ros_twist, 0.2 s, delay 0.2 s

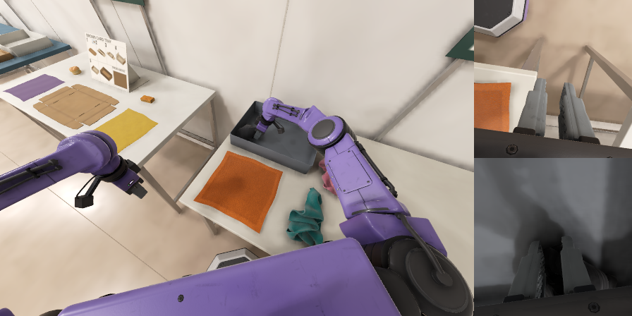R 700 -248 848, 19 18 -97, -78 63 -3, 22. L 391 251 1012, 0 0 -100, 65 76 0, 19. Base. Head -11 54. Camera 122 -14 1490, 57 -12 -81, -20 -98 0

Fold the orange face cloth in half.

right_twist: {linear: {x: 0.021, y: -0.020, z: 0.004}, angular: {x: -0.08, y: -0.12, z: 0.00}}
right_gripper: {position: 0.041}
left_twist: {linear: {x: 0.000, y: 0.000, z: 0.000}, angular: {x: 0.00, y: 0.00, z: 0.00}}
left_gripper: {position: 0.019}
cmd_vel: {linear: {x: 0.000, y: 0.000}, angular: {z: 0.00}}
head: {pan: 0.00, tilt: 0.00}
